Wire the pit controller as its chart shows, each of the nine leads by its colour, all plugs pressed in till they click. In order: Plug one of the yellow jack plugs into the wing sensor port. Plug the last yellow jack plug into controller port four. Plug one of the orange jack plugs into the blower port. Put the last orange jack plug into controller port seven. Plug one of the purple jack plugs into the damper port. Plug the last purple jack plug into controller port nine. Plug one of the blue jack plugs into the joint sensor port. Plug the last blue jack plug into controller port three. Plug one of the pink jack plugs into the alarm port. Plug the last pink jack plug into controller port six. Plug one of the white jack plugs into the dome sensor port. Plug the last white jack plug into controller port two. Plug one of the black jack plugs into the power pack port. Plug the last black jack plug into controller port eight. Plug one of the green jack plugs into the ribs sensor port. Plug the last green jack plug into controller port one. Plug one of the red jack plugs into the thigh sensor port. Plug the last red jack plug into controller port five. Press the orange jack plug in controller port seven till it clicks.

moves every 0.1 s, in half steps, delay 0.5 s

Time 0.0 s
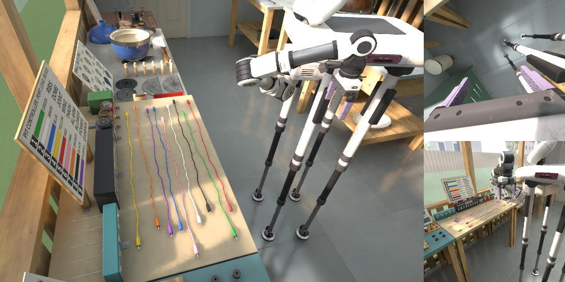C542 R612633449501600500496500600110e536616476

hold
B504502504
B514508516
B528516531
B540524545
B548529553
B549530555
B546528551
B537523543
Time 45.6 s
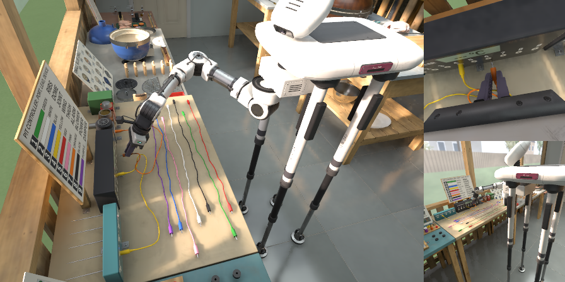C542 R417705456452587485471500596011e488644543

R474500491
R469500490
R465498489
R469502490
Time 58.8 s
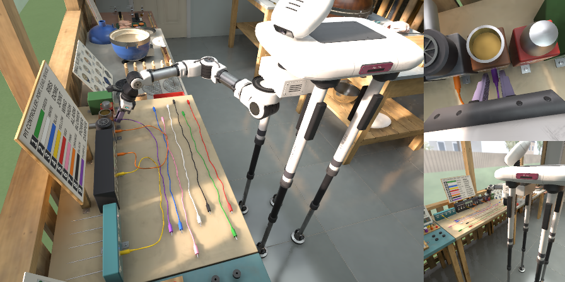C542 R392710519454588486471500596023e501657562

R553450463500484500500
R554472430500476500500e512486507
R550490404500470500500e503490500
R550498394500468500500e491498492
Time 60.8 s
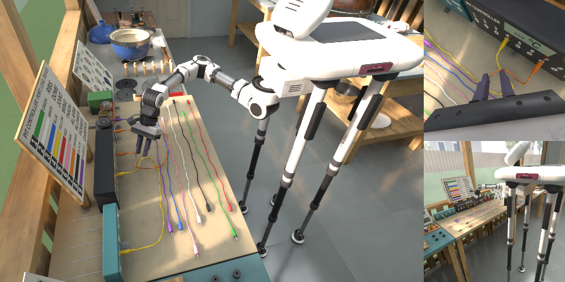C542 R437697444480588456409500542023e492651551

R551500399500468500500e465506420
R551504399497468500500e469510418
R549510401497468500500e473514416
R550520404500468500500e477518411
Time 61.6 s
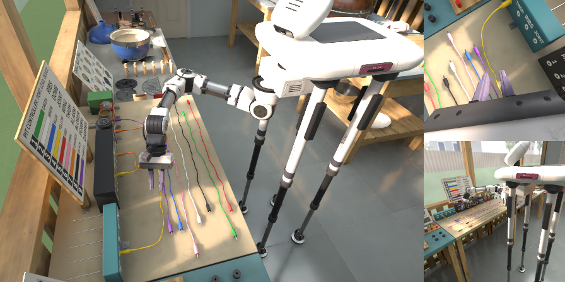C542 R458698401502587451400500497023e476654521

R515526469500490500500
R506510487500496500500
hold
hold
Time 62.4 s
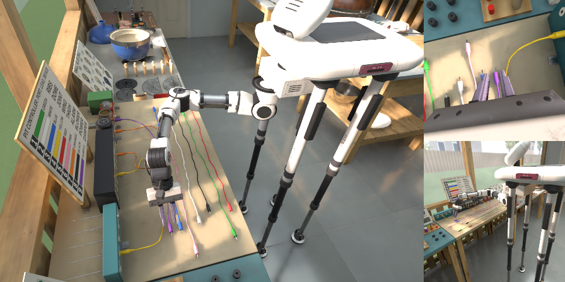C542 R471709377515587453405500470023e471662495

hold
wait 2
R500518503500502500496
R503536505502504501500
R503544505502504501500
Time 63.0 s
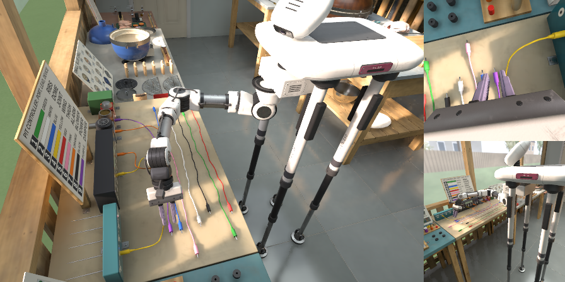C542 R471708377515587453405500470023e471662495

R502538504502504501500
R502532501
R500526500e500506503
R500516500
hold
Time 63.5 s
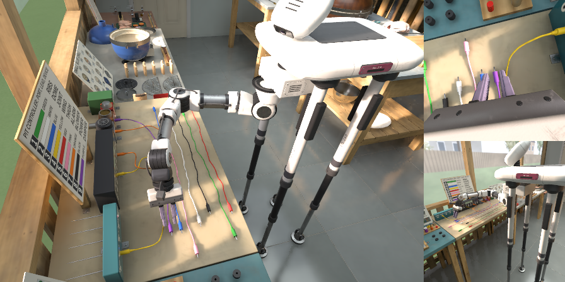C542 R471712378514587453404500471023e471663496

hold
R500500500501500498481
hold
R500500500500500500500
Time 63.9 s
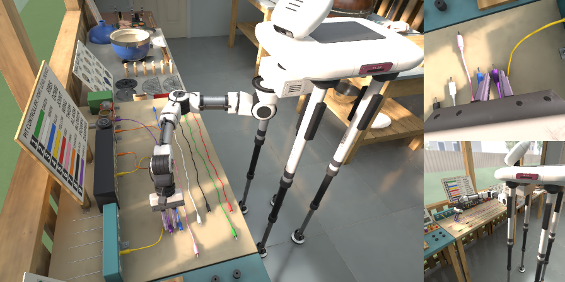C542 R471718378513587453404500473019e471666496

hold
R500500500
hold
R500496500
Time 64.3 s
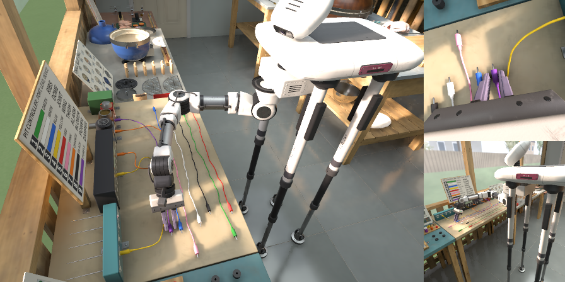C542 R471720378513588454404500473019e471666496

R497478503500502500500
R494458511500504500500
R490442515500508500500
R485436521500512500500e502458523
R477440535500518500500
R467448550500524500500
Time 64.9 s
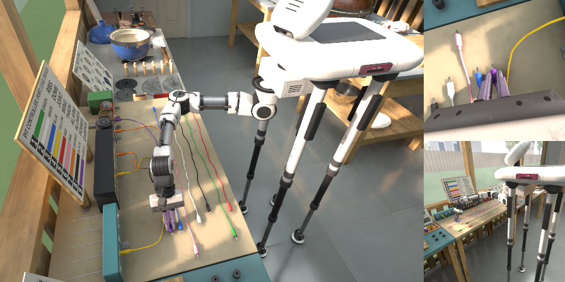C542 R471720378513587453404500473011e471666496

R458462561500532500500
R455474569500536500500e514468568
R454482573500536500500e517470571
R452482575500536500500e520474568
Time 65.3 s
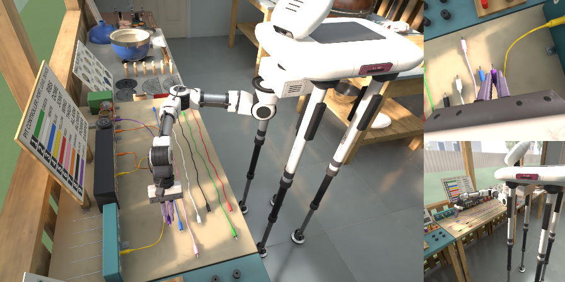C542 R469709381510587453402500478011e471660499

R452486575501538498500e522478564
R451488573501538498500e523480560
R451490573500538500500e524480556
R452494575500536500500e526482554
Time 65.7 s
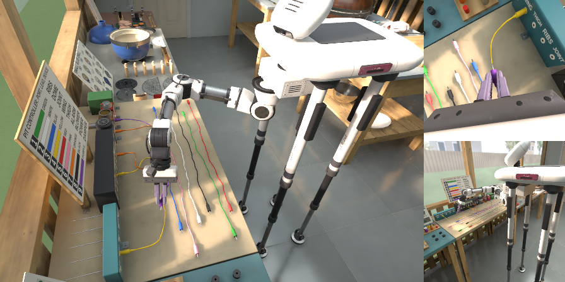C542 R462701391502587451400500496011e473654511

R453496577500536500500e527484550
R453498577500538500500e528484545
R451500576502538501500e526486541
R452500575502538501500e525486539
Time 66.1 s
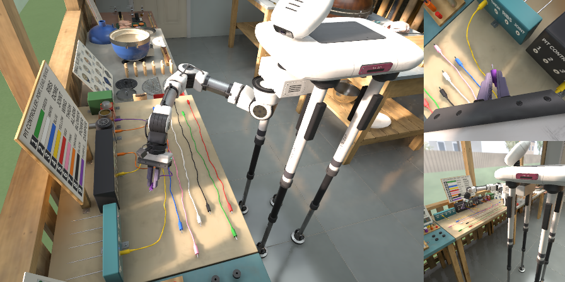C542 R451697409487587453404500526011e478649525

R454500576500538500500e525486536
R454502576500538500500e525488533
R453502577500536500500e523488529
R453504577500536500500e521490525
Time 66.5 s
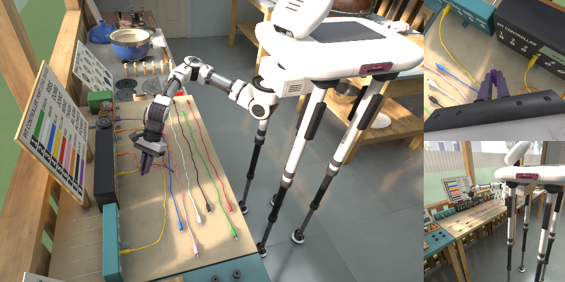C542 R442696423477587457412500548011e483645536

R455510574500536500500e518494522
R459518570500536500500e513500516
R460522568502532501500e511502514
R464526563502530501500e510504513
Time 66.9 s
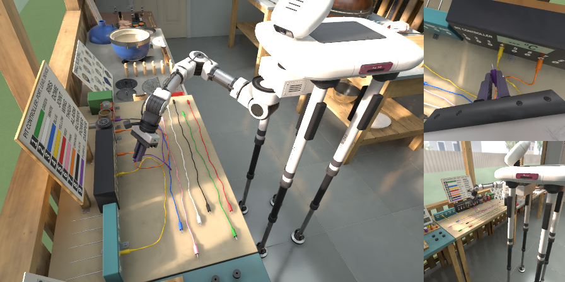C542 R431696441464587466431500573011e488643543

R470524553500526500500e505506509
R477520538500520500500e502504504
R488512521
hold
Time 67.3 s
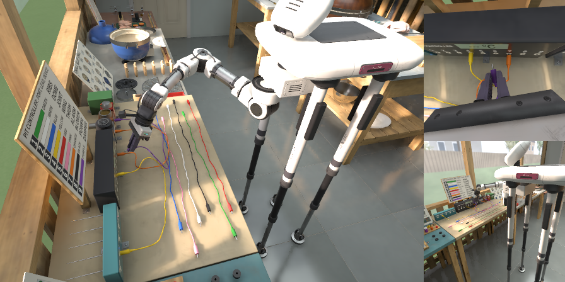C542 R422698456457587476452500588011e492642548

hold
hold
R495504516
R486510533
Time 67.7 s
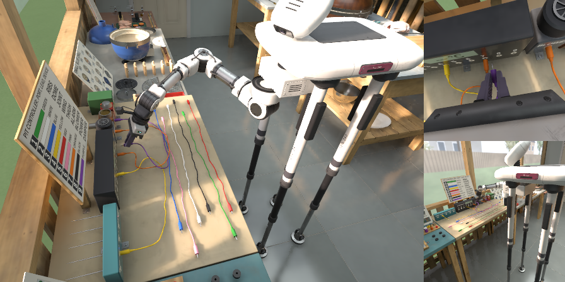C542 R415703467453587485470500595011e493643550

R481516546
R479518545
R478522534
R479524519e497512500
R479518504e492508494
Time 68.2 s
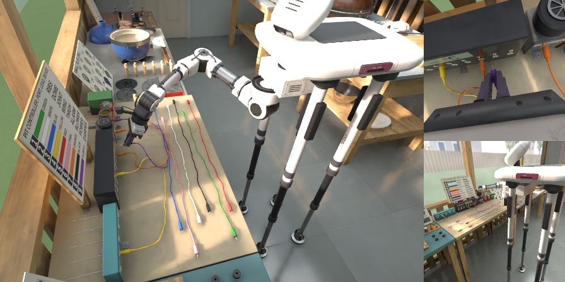C542 R414704469453587486471499596011e494643551

R475506495e486506486
R475500493e484502482
R475500493
R474500491
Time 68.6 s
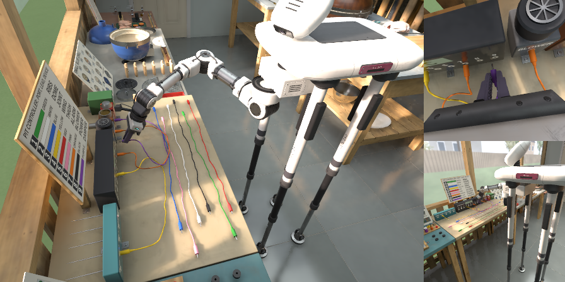C542 R410707478453587486471500596011e496647555

R471500492
R474498491
hold
R485498496498500506500
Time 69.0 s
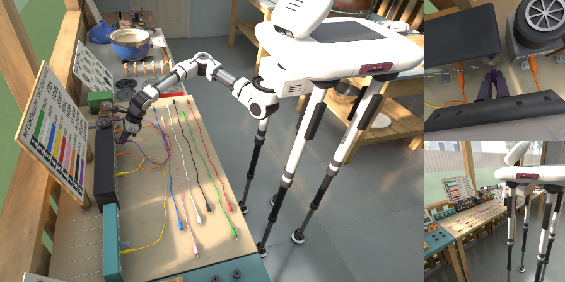C542 R405710478453587486471500596011e494648552

hold
hold
R496498499500500503500
R504500501500498500500
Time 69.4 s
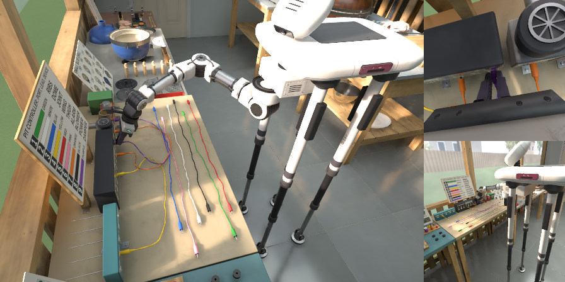C542 R402710477455588487471500596011e491649550

hold
R504500501
hold
hold
R506498499501500498512
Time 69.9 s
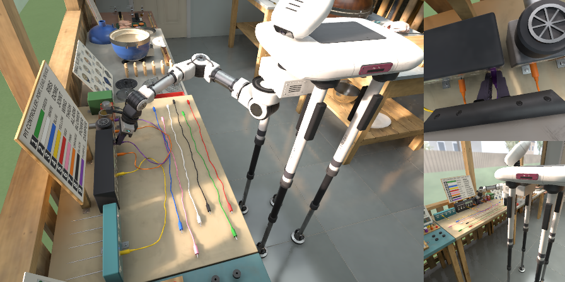C542 R402710477455588487471499596011e491649550

hold
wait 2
R504498501
hold
R506492502
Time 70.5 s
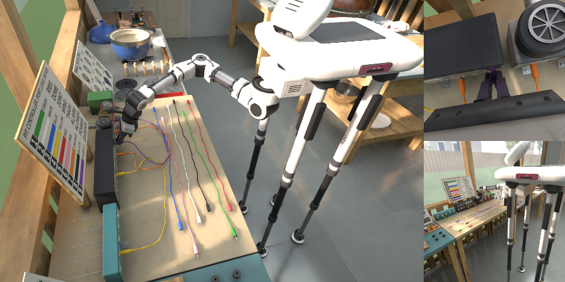C542 R402710477454588486471500596011e491649550

R518472507
R533452504500498500500e522470518
R545440495499494502500e528460520
R554448474500484500500e523470516
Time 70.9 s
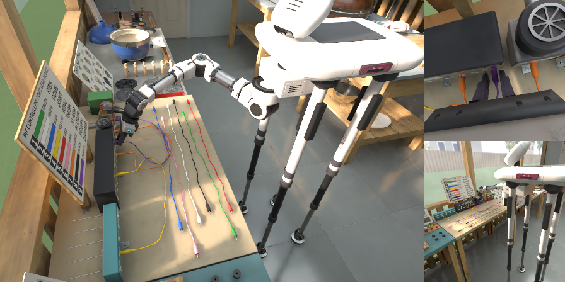C542 R403709477455588487471499596023e492649550

R557470446500474500500e507488503
R557490423500466500500e495498493
R555498416500462500500e487502487
R555498416498462499500e484506485
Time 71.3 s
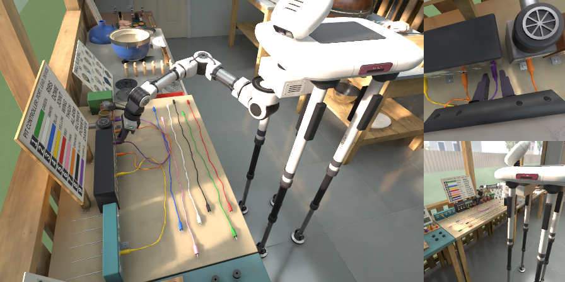C542 R407704478455588486470499595023e494646552

R555500416498462499500e481508482
R555502416500462500500e478510477
R555500416499462502500e478510477
R557500417497464500500e476512473
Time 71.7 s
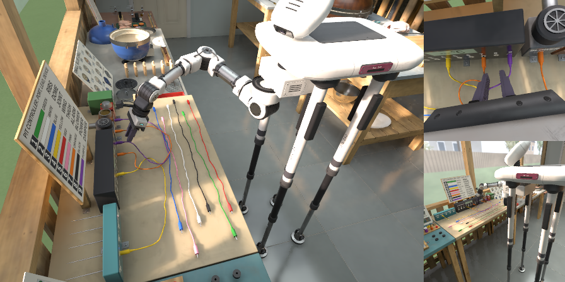C542 R418697468457588479455499589023e496642554

R557498417498464499500e472512467
R557500417500462500500e470510460
R555500419500462500500e470510458
R557500420499464502500e471512456
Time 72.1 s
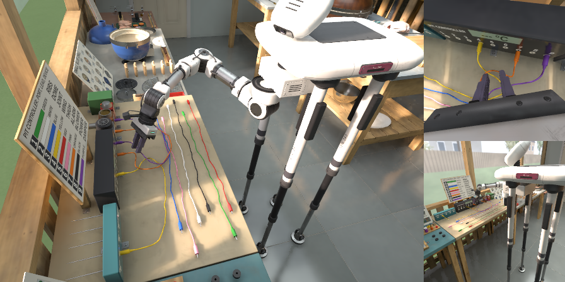C542 R430697451465588468432500574023e493643550

R557500420497464500500e471514453
R558500419498462499500e469516446
R555500419500462500500e470512442
R557502420500462500500e471516438
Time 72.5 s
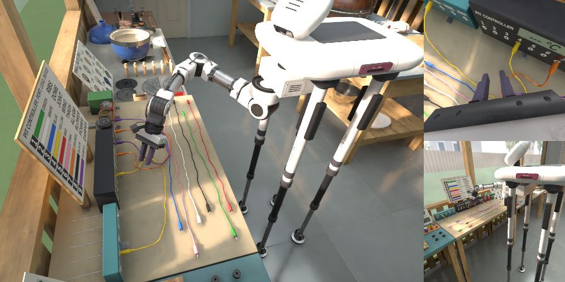C542 R440697436473588460417500556023e487645543

R557506420498462499500e473516435
R557510420498464499500
R556520422499464502500
R555528426497466500500
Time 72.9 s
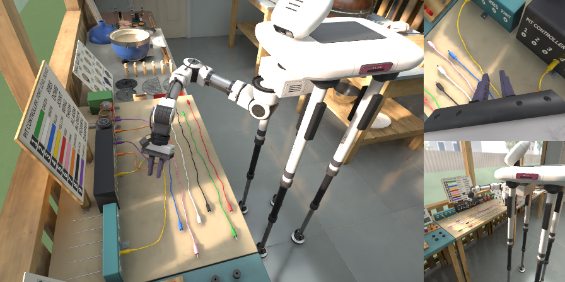C542 R454697417486587453404500528023e481648532

R551540431498468499500e484528431
R543540440500472500500
R534536455500478500500
R521524474497486500500
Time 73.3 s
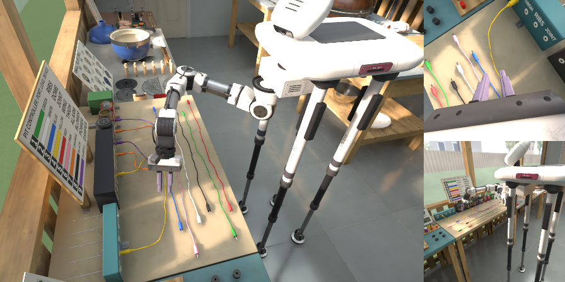C542 R466698400500587451400500501023e475651518

hold
R501502498
hold
R500500500
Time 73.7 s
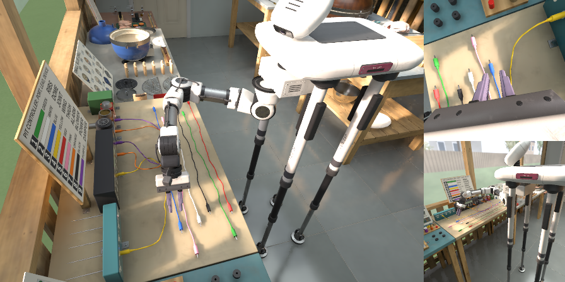C542 R476706385511587452402500478023e472657504

hold
R500502500
R501518496
R502536491503502500500
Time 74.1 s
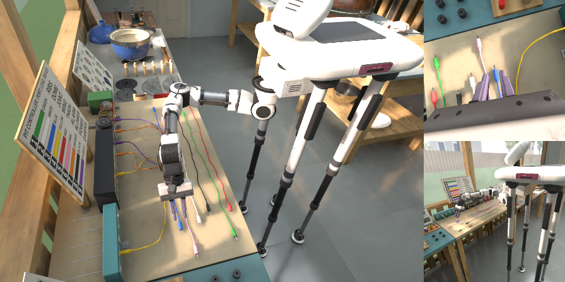C542 R479709382514586452404500472023e471660500

R502542491
R502536494e499512494
R501532498e498508499
R500526500
R500518500
hold
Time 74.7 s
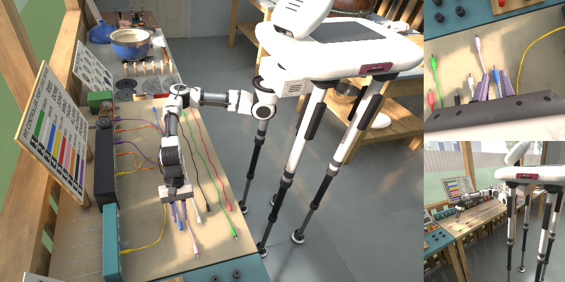C542 R479711381514587452404500472023e471662499

hold
hold
R499500502
R499500504500500500477
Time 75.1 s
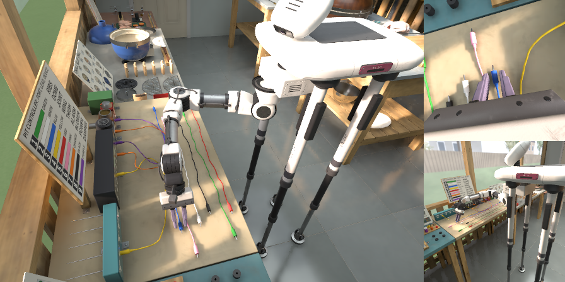C542 R480719380514587453404500473023e471664498

R499500504
hold
hold
hold
hold
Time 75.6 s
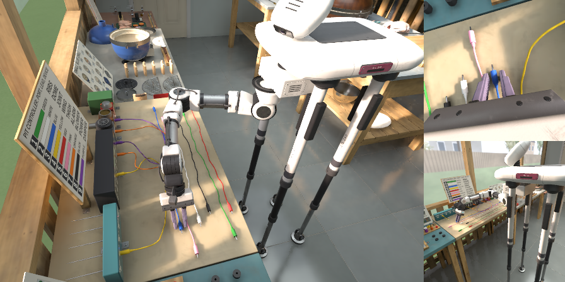C542 R479720380514587453404500473023e471665498

R498496499
R493480499500508500500
R486462499500516500500
R481452498500522500500
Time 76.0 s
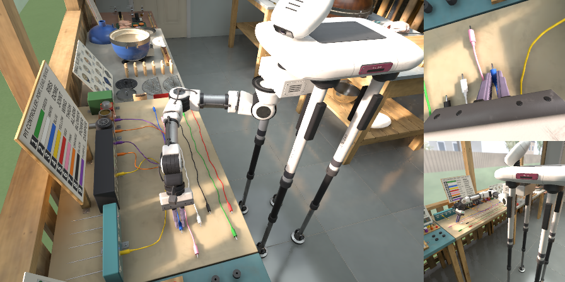C542 R479720381514587453404500473011e471665499

R478452495500524500500e502460501
R473456496500528500500
R470462496500534500500
R468470498500536500500
R468476495500538500500
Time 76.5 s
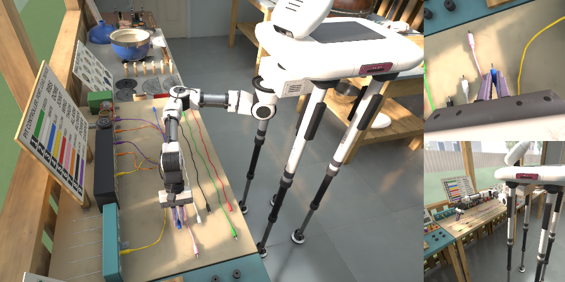C542 R478716381511587452402500479011e471663499

R467480496500538500500e505464491
R467486496500536503500
R468490498500534503500
R471494497500532500500
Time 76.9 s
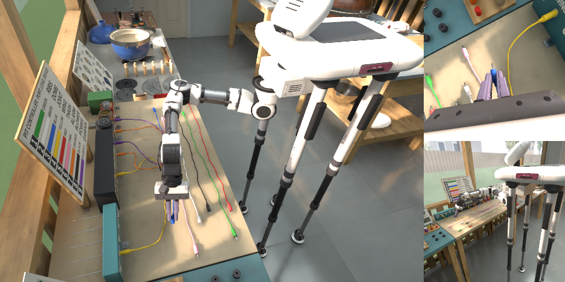C542 R472707380501587451400501499011e472655499

R471498497500532500500
R473500499500532500500e503486484
R473502499500532500500e504482483
R473504499500532500500
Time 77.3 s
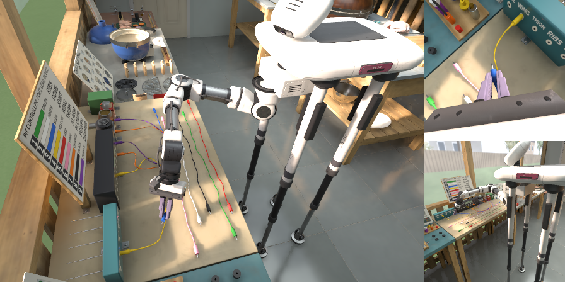C542 R466703379487587452403500526011e473648497

R473504499500532500500
R472504500500532500500
R472502500500532500500
R473502499500532500500e504488473
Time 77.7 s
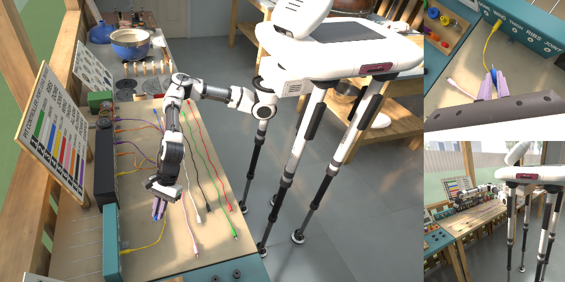C542 R461702378478587456411500545011e473645494

R474502500502532501500
R474502500502530501500
R474504500500530500500
R474504500500532500500
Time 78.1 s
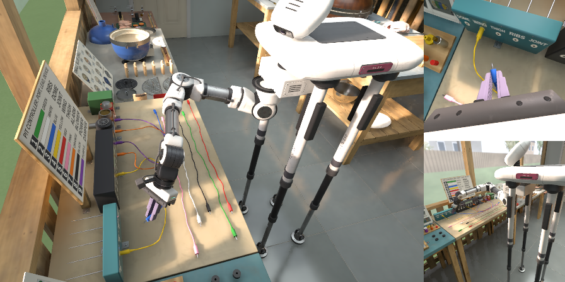C542 R455703378468587462423500564011e474643490

R474504500500532500500
R474504500500530500500e507494469
R479502501500526500500e506496474
R484500500502520501500
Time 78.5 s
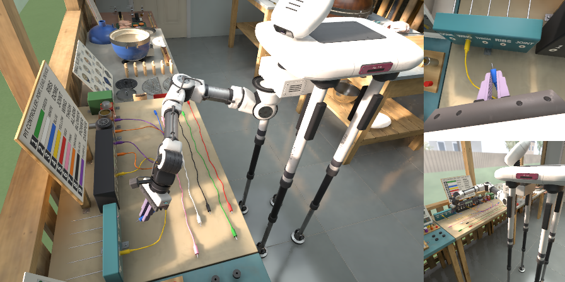C542 R449703378460587471440500580011e474642484

hold
R497500500500504500500
hold
R500500500
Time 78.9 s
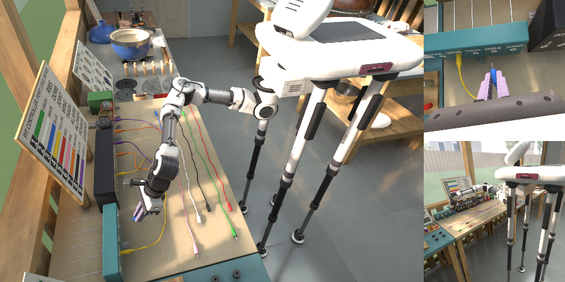C542 R444704378455587480460500592011e475642479

hold
hold
hold
R500502500
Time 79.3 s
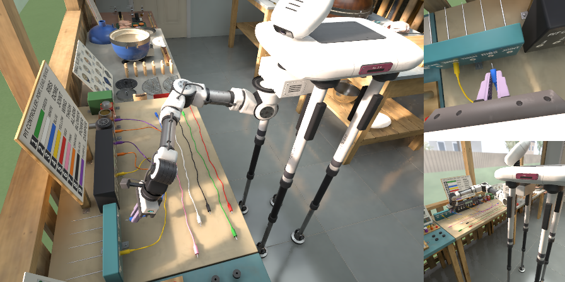C542 R441704378453587486471499596011e476642476

hold
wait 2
R493504515
R485508531
R478514544
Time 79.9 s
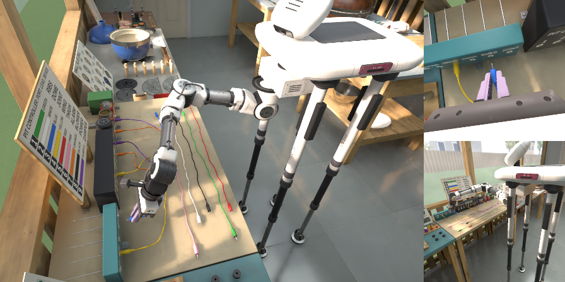C542 R441704378453587486471500596011e476642476

R478518544e494500539
R479522532
R481522518
R478516505
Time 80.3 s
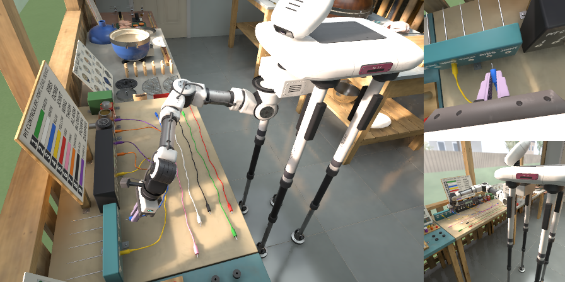C542 R440705380453587486471499596011e476642477

R474508497
R475500493
R475500493
R471500492
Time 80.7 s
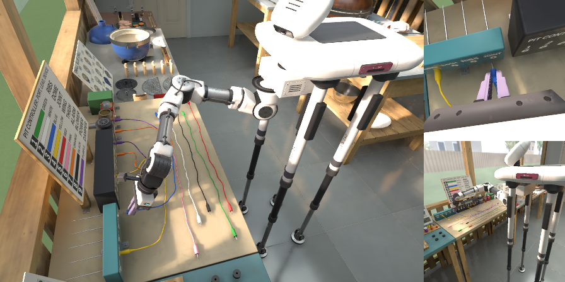C542 R436708388453587486471500596011e474643484

R471500492
R474498491
hold
hold
